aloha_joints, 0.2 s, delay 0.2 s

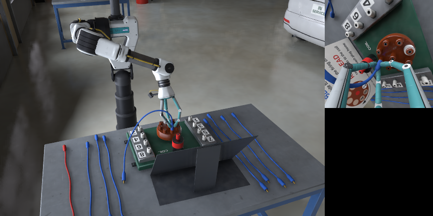R joints 101 -5 -114 91 -105 62 157, 485 198 132, 40 10 -91, -55 82 -15, 11, tips 0 -13 197, 9 6 197, -11 4 199. Torso joints 439. Base. Camera 1539 -84 935, -82 18 -54, 22 98 -1
[1.765, -0.080, -1.993, 1.580, -1.835, 1.084, 2.732, 0.06, 0.000, -0.013, 0.197, 0.009, 0.006, 0.197, -0.011, 0.004, 0.199, 0.439, 0.000, 0.000, 0.000]

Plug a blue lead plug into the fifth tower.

[1.769, -0.075, -1.988, 1.582, -1.828, 1.088, 2.724, 0.20, 0.000, 0.015, 0.186, -0.024, -0.014, 0.179, 0.026, -0.015, 0.179, 0.439, 0.000, 0.000, 0.000]
